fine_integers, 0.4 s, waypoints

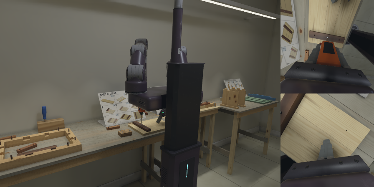R 343 -220 855, 29 29 -91, 71 -71 0, 0. L 340 -44 1009, 0 0 -100, -100 -2 0, 46. Base. Camera -877 774 1414, 82 -54 -20, -55 -84 2
34285,-21999,85549,-26990,-11185,-5861,0,33997,-4449,100911,-22433,21956,-40,4622,0,0,0

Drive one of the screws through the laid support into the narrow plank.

34313,-21947,84824,-26990,-11156,-5775,30,34008,-4389,99875,-22337,22089,-109,3636,-12,-21,0
